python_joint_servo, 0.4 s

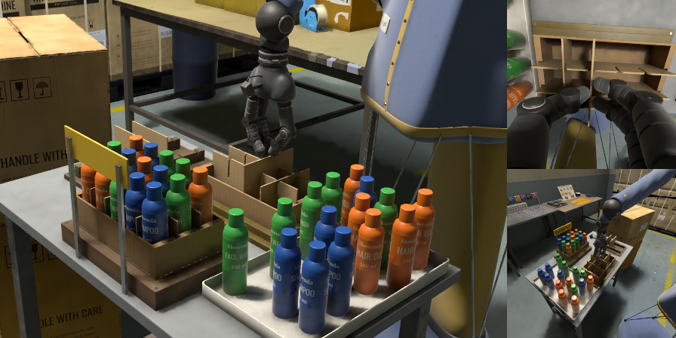R joints 123 -14 -110 97 -58 29 -97, 562 336 164, 0 -1 -100, 50 -87 0, 3, tips 0 -14 176, 15 12 178, -15 12 178. Torso joints 607. Base. Camera 917 1640 706, -22 -89 -40, -97 23 3
arm.servo_j([2.151, -0.243, -1.923, 1.689, -1.010, 0.501, -1.691])
arm.gripper.move(0.003)
arm.move_thumb(0.000, -0.014, 0.176)
arm.move_index(0.015, 0.012, 0.178)
arm.move_middle(-0.015, 0.012, 0.178)
torso.move(0.607)
base.move(0.000, 0.000, 0.000)

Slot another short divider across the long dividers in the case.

arm.servo_j([2.146, -0.241, -1.927, 1.693, -1.008, 0.495, -1.691])
arm.gripper.move(0.000)
arm.move_thumb(0.000, -0.009, 0.175)
arm.move_index(0.015, 0.005, 0.177)
arm.move_middle(-0.015, 0.007, 0.177)
